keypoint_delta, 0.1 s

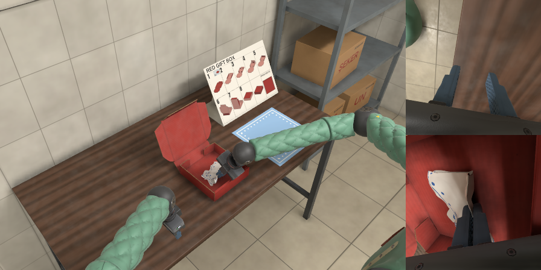R 68 1189 1050, -41 87 26, 61 47 -64, 2. L -105 1103 716, 12 98 13, -68 -1 73, 38. Base. Camera 1214, 0 68 74, 100 0 0

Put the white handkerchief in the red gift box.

R500500500492495506507507491 L500500500
